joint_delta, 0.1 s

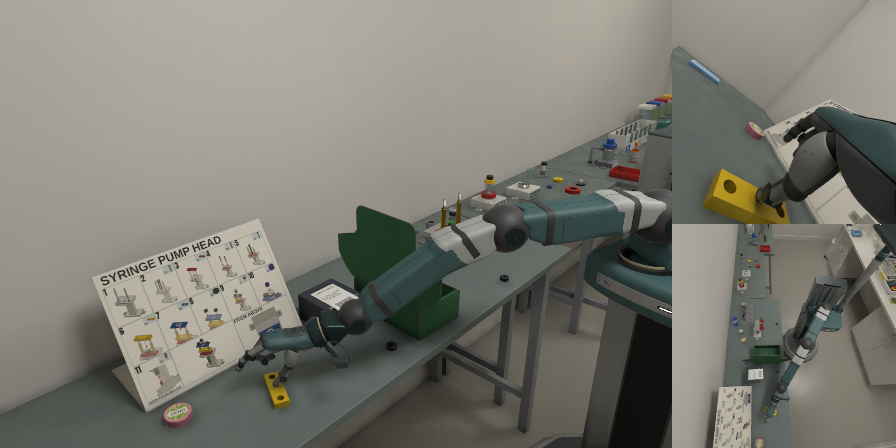R joints 22 83 42 -17 0, 869 -309 53, 53 -21 -82, 76 -31 58, 50, tips 15 4 125, 15 92 125, 6 44 74. Torso joints 638. Base. Camera 1136 545 763, -44 -81 -39, -87 50 -4

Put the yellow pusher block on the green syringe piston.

R494460589451500503t500498500m500500500 B500500500
